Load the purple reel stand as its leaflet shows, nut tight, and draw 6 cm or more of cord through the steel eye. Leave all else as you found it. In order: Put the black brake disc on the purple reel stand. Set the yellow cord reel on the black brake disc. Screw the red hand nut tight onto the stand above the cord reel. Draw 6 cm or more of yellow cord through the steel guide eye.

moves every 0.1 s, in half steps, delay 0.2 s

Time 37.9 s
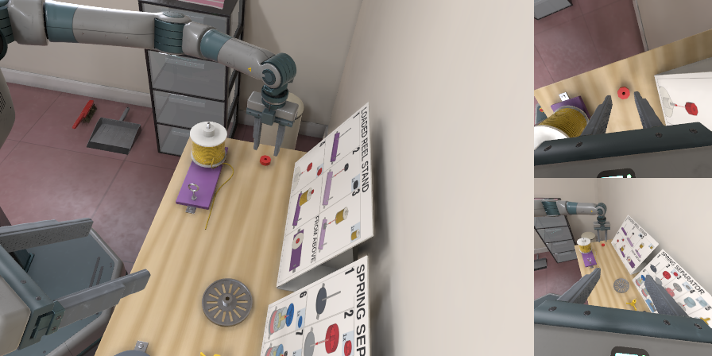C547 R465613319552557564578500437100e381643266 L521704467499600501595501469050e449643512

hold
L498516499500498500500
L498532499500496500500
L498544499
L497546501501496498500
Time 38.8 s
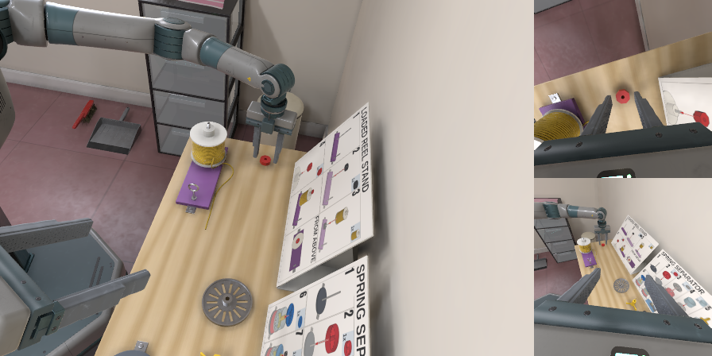C547 R465613319552557564578500437100e381643266 L521712466500600501596500472050e449647512

hold
L497500501498500499460
L497498501500500500460
L497498503500500500469
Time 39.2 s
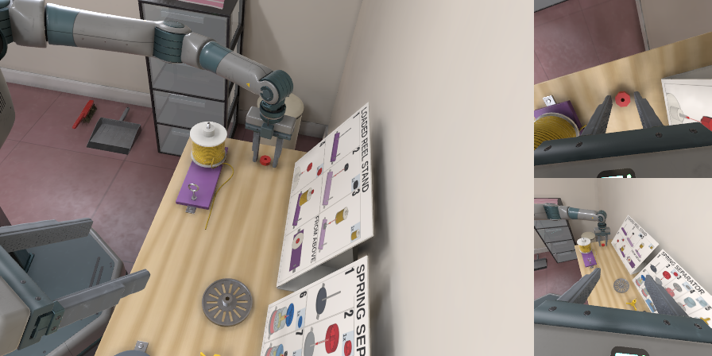C547 R465613319552557564578500437100e381643266 L521716466500600501596500472050e448649511

hold
L497494501
L499476502
L497452501
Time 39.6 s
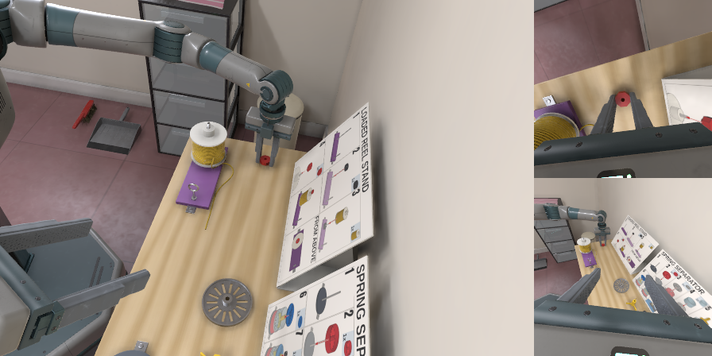C547 R465613319552557564578500437100e381643266 L521716466500600501596500472031e448649512

L488422502
L473402502
L451394500499502502500
L429394500
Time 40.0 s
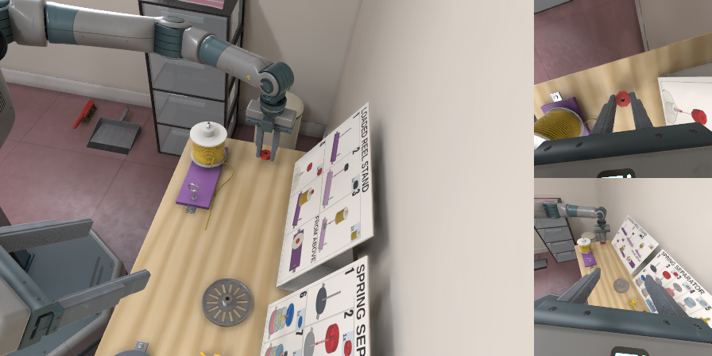C547 R465613319552557564578500437100e381643266 L520708466500600501596500472031e449646512

L414400500499502502500e486458557
L408400500e485436559
L404402498e482418562
L403404500e481414553
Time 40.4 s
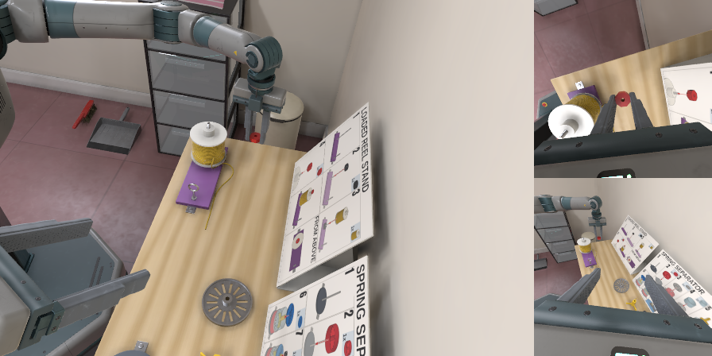C547 R465613319552557564578500437100e381643266 L510692466501600501596499471031e447640521

L401408499e478412549
L401418499e479426541
L403452500499502504500e481456538
L409492500e481488538
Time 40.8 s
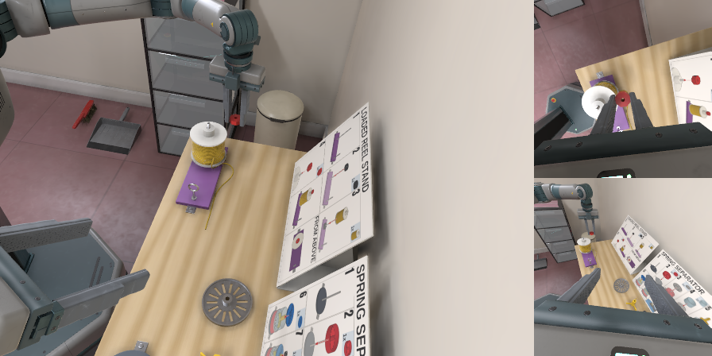C547 R465613319552557564578500437100e381643266 L495677465501600501596499471031e444627531

L425522500
L444532501
L464524499
hold
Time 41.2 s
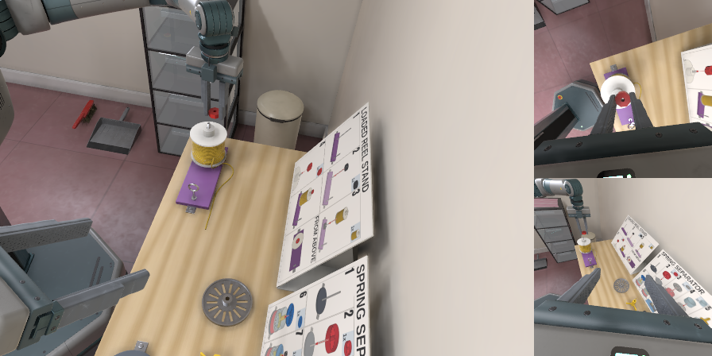C547 R465613319552557564578500437100e380643266 L482675465501600500595500470031e440621537

L491504501500500500500
hold
hold
hold
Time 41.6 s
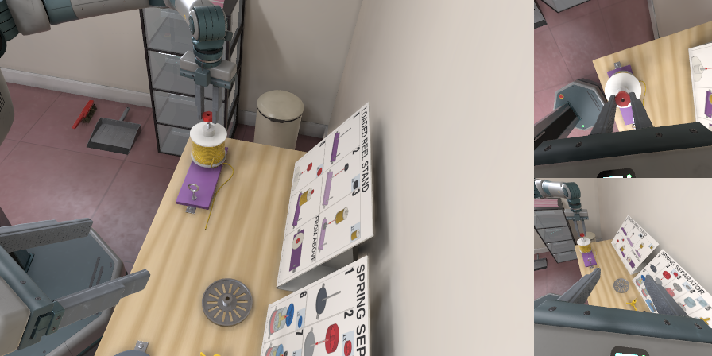C547 R465613319552557564578500437100e381643266 L479677465500600500595500470031e440623539

L497502501
L498506499
L498510499
L497512501
L497514501
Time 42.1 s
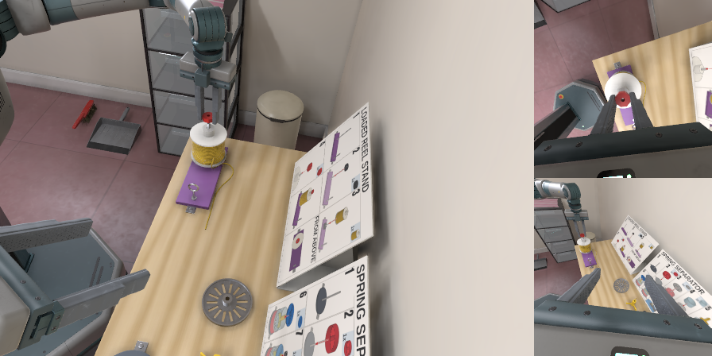C547 R465613319552557564578500437100e381643266 L479678465500600500595500470031e440624539

L497516503
hold
hold
hold
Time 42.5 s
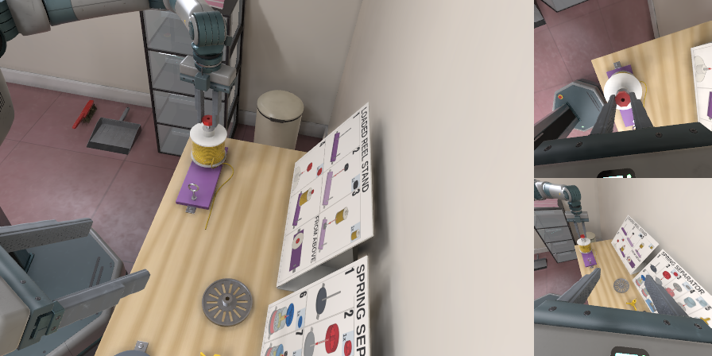C547 R465613319552557564578500437100e380643266 L479681465500600500595500470031e440625539

L497500501
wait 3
L497502501
L497508501
L497510501
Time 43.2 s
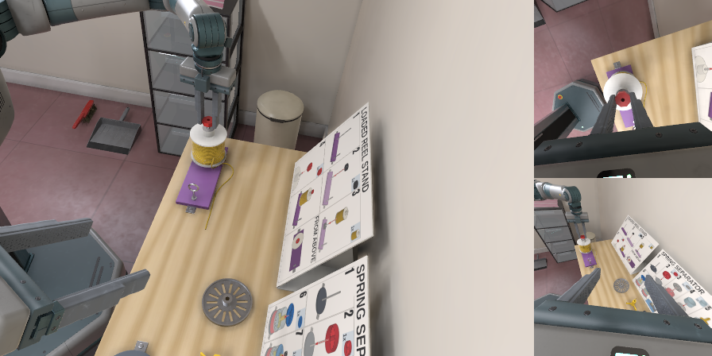C547 R465613319552557564578500437100e380643266 L479681465500600500595500470031e440625539

L497508501500508500500
L497504503500544500500
L497500503500588500500
L497500503500620500500
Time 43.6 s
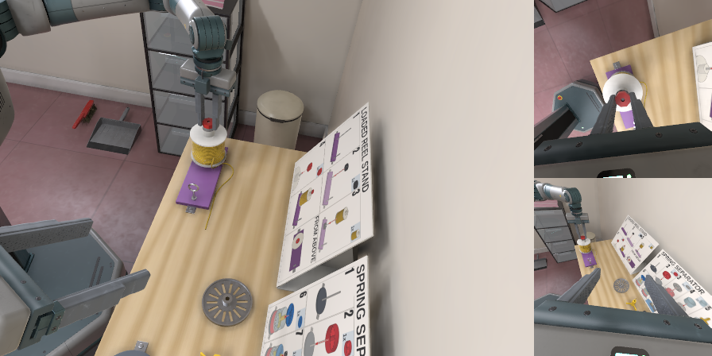C547 R465613319552557564578500437100e380643266 L479683465500600500595500468031e440626539

L497500501500636500500
L497500501500642500500
L497500501500644500500
L497500501500644500500
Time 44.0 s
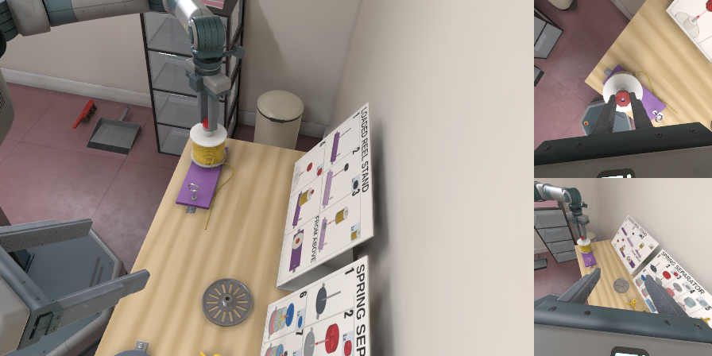C547 R465613319552557564578500437100e380643266 L479683465500600500557500418031e440627539

L497500501500644500500
L498500499499644502500
L498500499499644502500e501500498
L498500499500646500500
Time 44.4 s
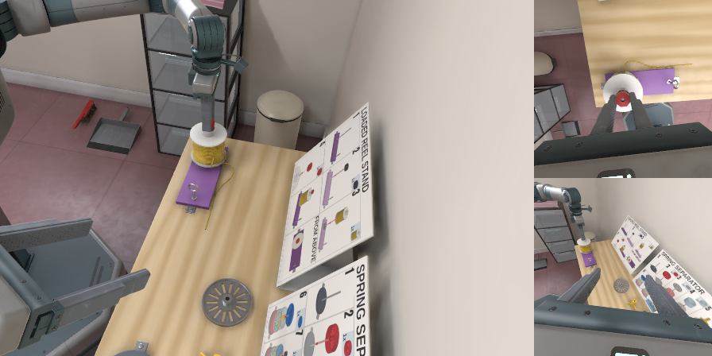C547 R465613320552557564578500437100e381643266 L479683465501600500481500402031e439628539

L498500499500646500500
L498500499500646500500
L497500497500644500500
L497500497500644500500
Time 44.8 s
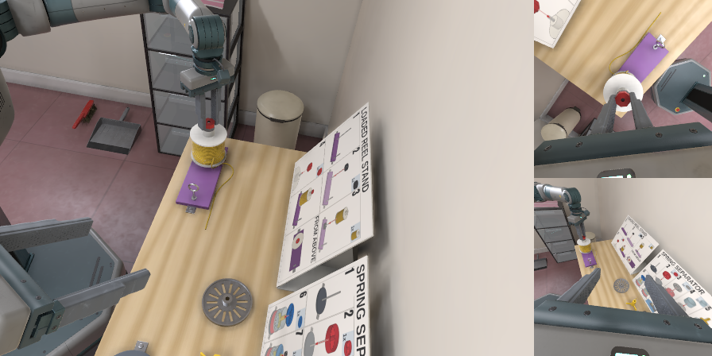C547 R465613320552557564578500437100e381643266 L479683465500600500416500445031e439628540

L497500497500644500500
L495500496500646500500
L495500496500646500500
L495500496500646500500
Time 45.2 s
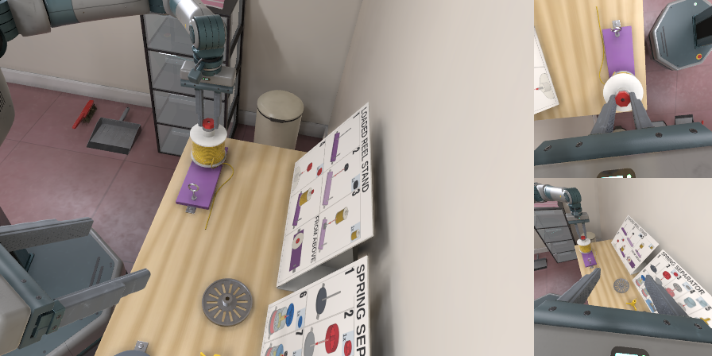C547 R465613320552557564578500437100e381643266 L479683465500600500401500511031e439629539

L494500498500646500500
L494500498500646500500
L494500498500646500500e500496494
L493500497500644500500
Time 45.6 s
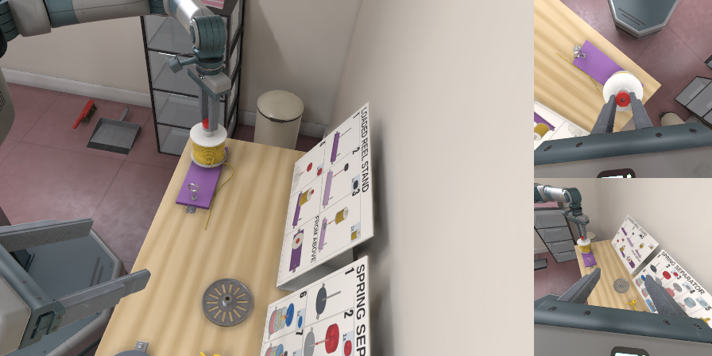C547 R465613319552557564578500437100e380643266 L480683465500600500447500585031e440629539

L492500499500644500500
L494500500500644500500
L494500500500638500500
L494500500500602500500
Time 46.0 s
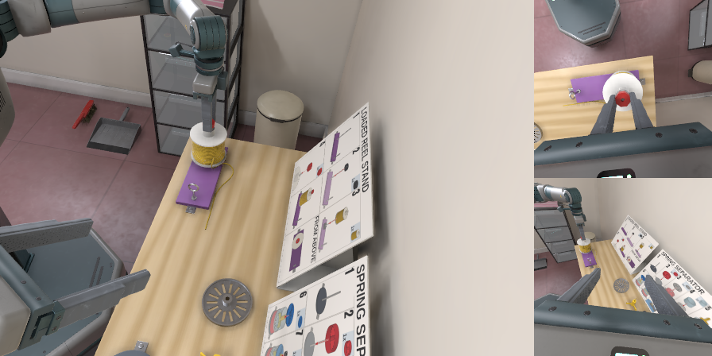C547 R465613319552557564578500437100e380643266 L480683465500600500524500597031e440629539

hold
hold
hold
hold
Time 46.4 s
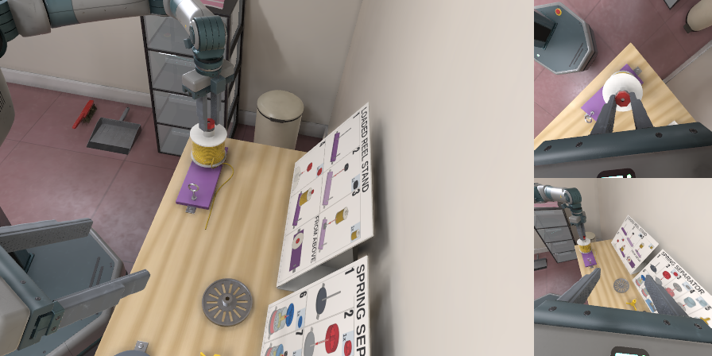C547 R465613319552557564578500437100e380643266 L479683465500600500570500572031e440629539

hold
L493500501500500500515
hold
hold
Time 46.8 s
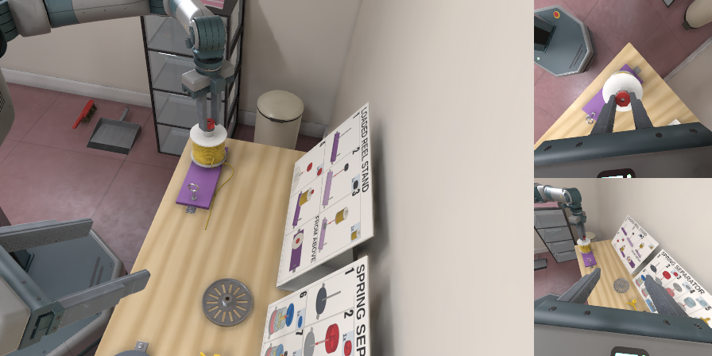C547 R465613319552557564578500437100e380643266 L479683465500600500571500570031e440629539

hold
L499500502500492500500
L499498502500456500500
L499496502500414500500
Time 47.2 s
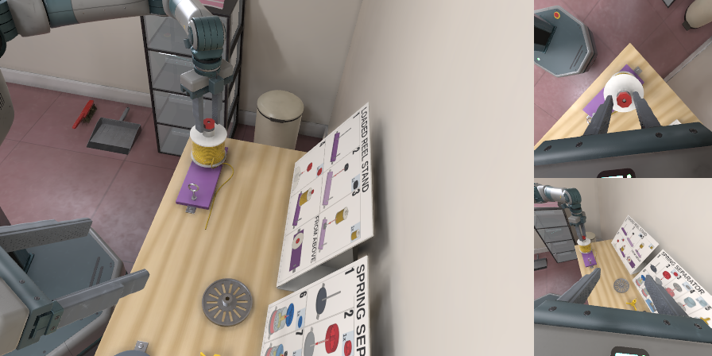C547 R464613319552557564578500437100e381643266 L479683465500600500571500570046e440629539

L499496502500382500500
L499496502500366500500
L499498502500362500500
L497498501500360500500
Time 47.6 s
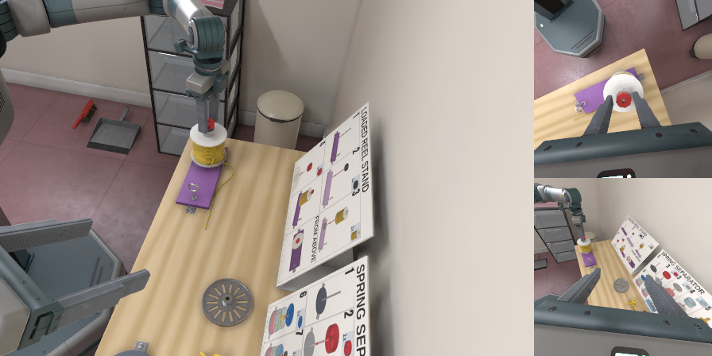C547 R465613319552557564578500437100e381643266 L479683465500600500533500594046e440629539

L497498501500358500500e500494500
L497498501498358499500
L499498502498358499500
L499498502498358499500
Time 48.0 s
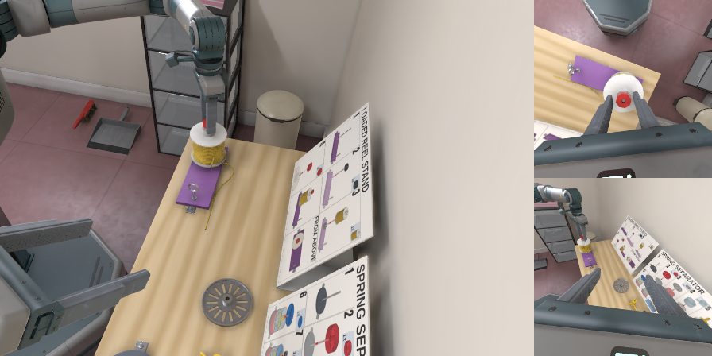C547 R465613319552557564578500437100e381643266 L479683465500600500457499590046e440629539

L499498504500358500500
L497498503500358500500
L497498501500358500500
L497498501500358500500
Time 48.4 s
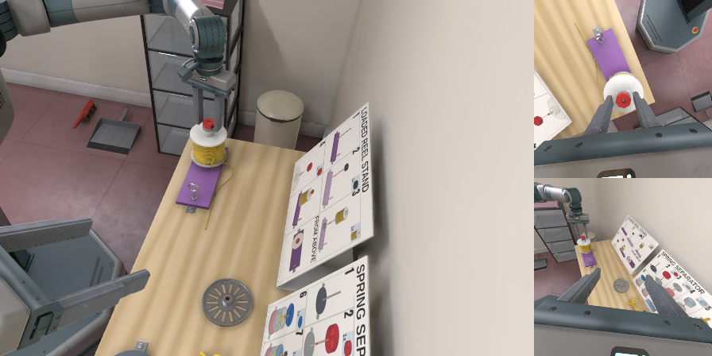C547 R465613319552557564578500437100e380643266 L479683465500600500406500534046e440629539

L497498501500358500500
L499498502500358500500e501494496
L499498502500358500500
L499498502501358498500
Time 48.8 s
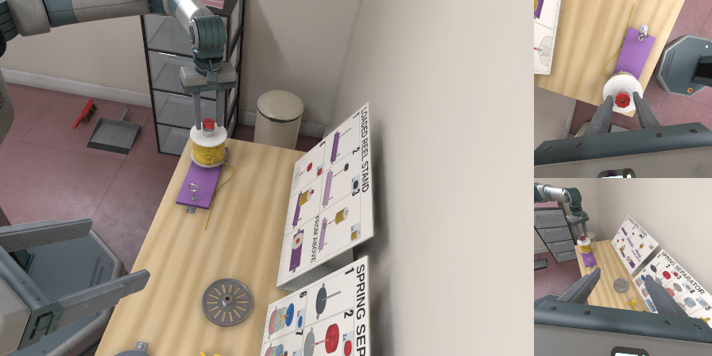C547 R465613319552557564578500437100e380643266 L479683465500600500410500457046e440629539

L497500503500358500500
L497500503500360500500
L497500503500360500500
L497498501500358500500
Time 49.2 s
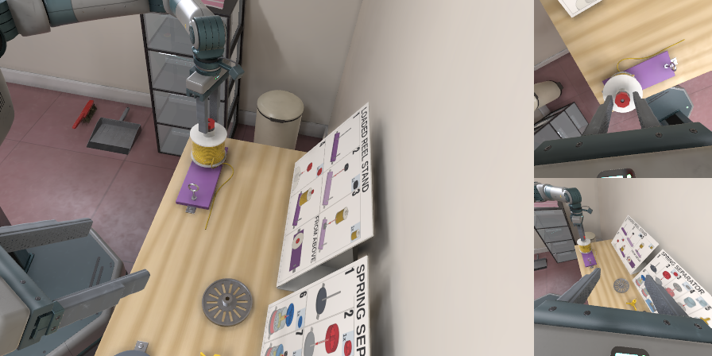C547 R465613319552557564578500437100e380643266 L479683465500600500467500406046e440628539

L497498501500358500500
L497498501500358500500e501494498
L497498501500358500500
L497498503500358500500
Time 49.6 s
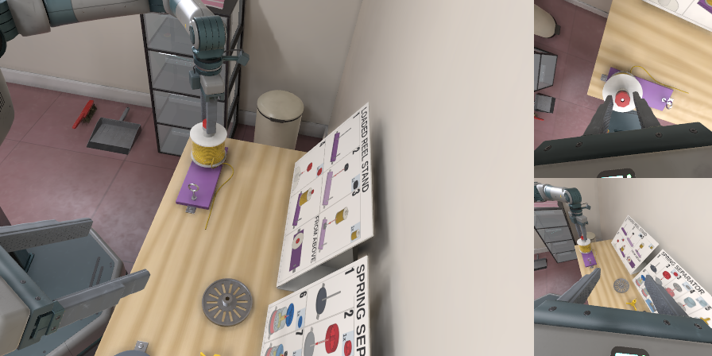C547 R465613319552557564578500437100e381643266 L479683465500600500543500410046e440628539

L497498501500358500500
L499498502500366500500
L499498502500402500500
L497498501500444500500
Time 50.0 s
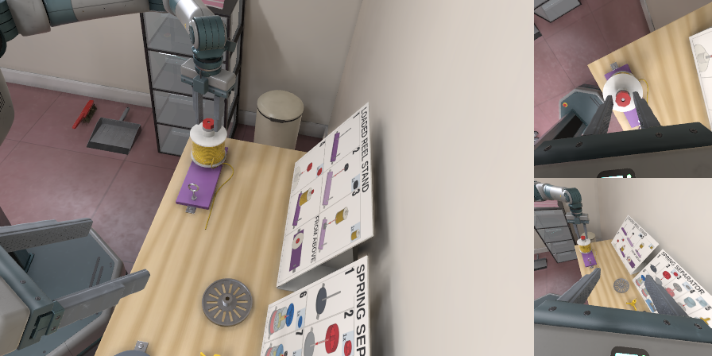C547 R465613319552557564578500437100e381643266 L479683465500600500594500466046e439627539

hold
L497498501500492500460
L499498502500498500460
L497498503500500500469
